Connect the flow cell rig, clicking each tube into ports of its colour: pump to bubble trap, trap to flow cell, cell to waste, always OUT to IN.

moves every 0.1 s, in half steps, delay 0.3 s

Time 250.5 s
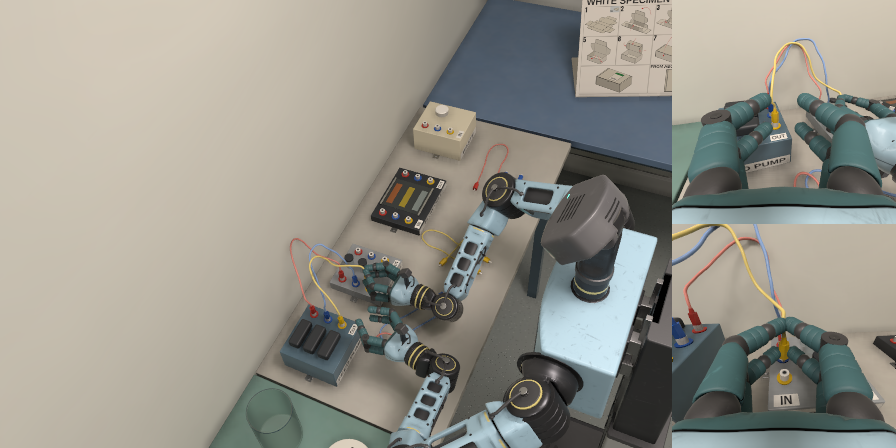C550 R470878517414501551551500586000t519497630i519506632m481510630r481489630e559838539 L470866475426502567567500574026t519521631i519479631m481479631r481521631e489836372

R503498502
hold
hold
R503500499
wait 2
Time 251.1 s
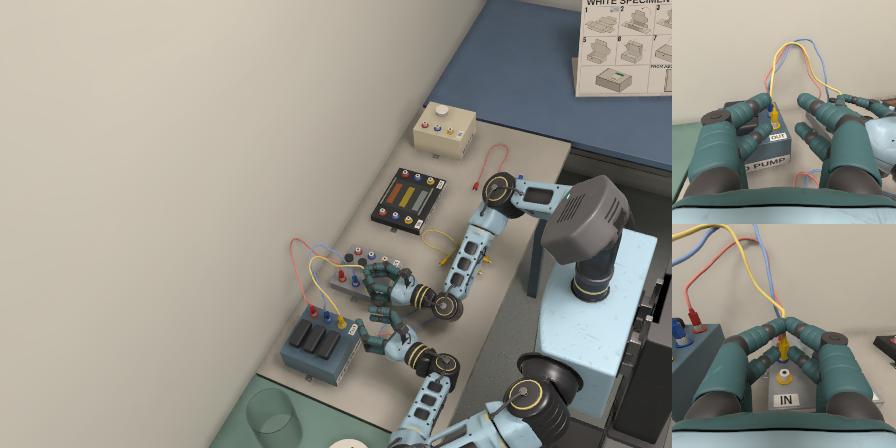C550 R470878517414501551551500586000t519497630i519507632m481510630r481489630e559838540 L470866476426502567567501574026t519521631i519479631m481479631r481521631e489836372

hold
R502508501498500499500
R502516501
R502520501
R503520499
R503518499
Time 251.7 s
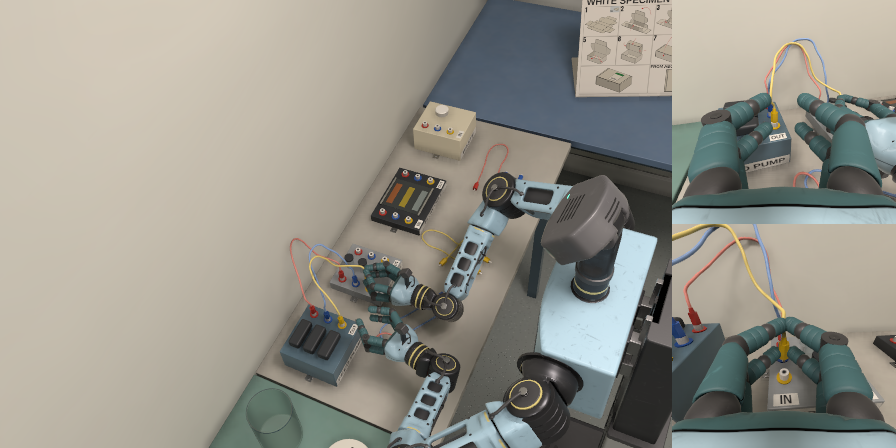C550 R470879517414501551551500586000t519497630i519507632m481510630r481489630e559838540 L470866476426502567567501574026t519521631i519479631m481479631r481521631e489836372

R503516499
R503514499
R503514499
R504518498
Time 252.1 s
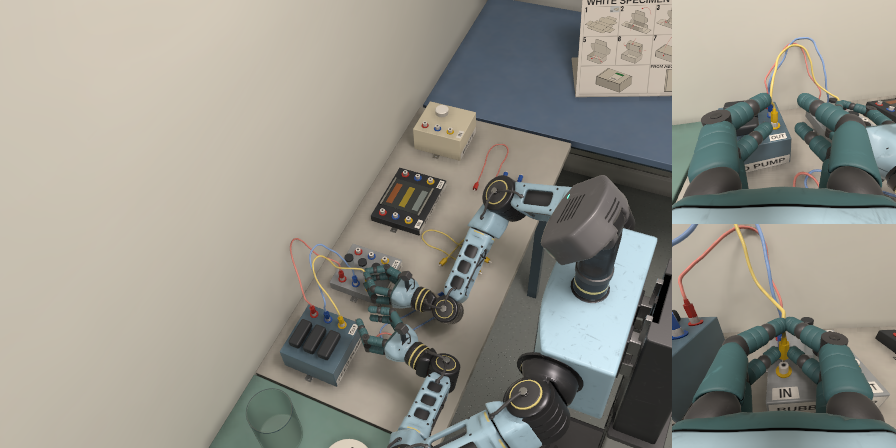C550 R470882517414502551551500586000t519497630i519507632m481510630r481489630e559840538 L470866476426502567567501574026t519521631i519479631m481479631r481521631e489836372

R502522497
R502528497
R501532498
R501530498
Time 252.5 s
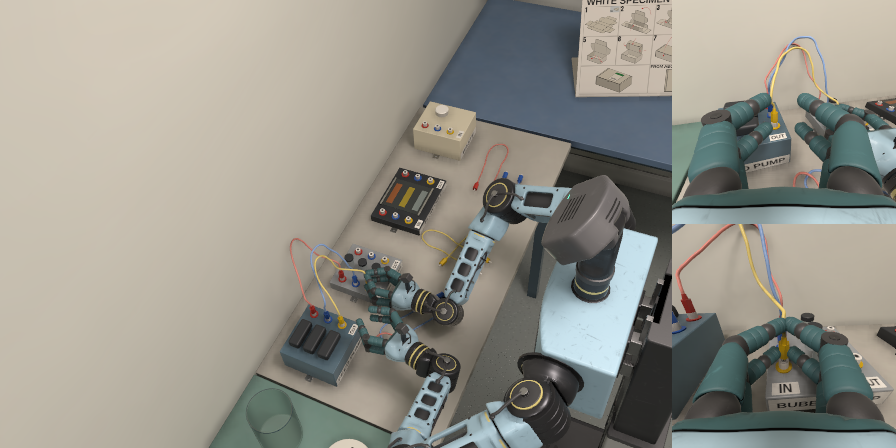C550 R470884517414501551551500586000t519497630i519507632m481510630r481489630e559841537 L470866476426502567567501574026t519521631i519479631m481479631r481521631e489836372

hold
hold
hold
R503512499
